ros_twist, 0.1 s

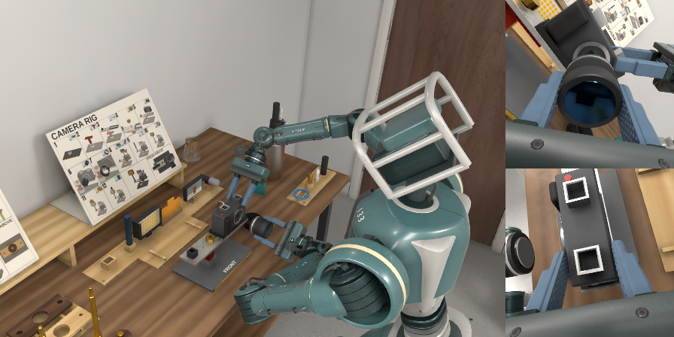R 564 -120 167, -1 68 -74, 100 1 0, 45. L 447 -86 131, 100 -1 0, -1 -73 68, 53. Base. Camera -154 1004 1120, 43 -73 -53, -84 -54 5

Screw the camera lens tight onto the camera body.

right_twist: {linear: {x: 0.000, y: 0.000, z: 0.000}, angular: {x: 0.00, y: 0.00, z: 0.00}}
right_gripper: {position: 0.028}
left_twist: {linear: {x: 0.031, y: -0.008, z: -0.004}, angular: {x: 0.00, y: 0.00, z: 0.00}}
left_gripper: {position: 0.036}
cmd_vel: {linear: {x: 0.000, y: 0.000}, angular: {z: 0.00}}
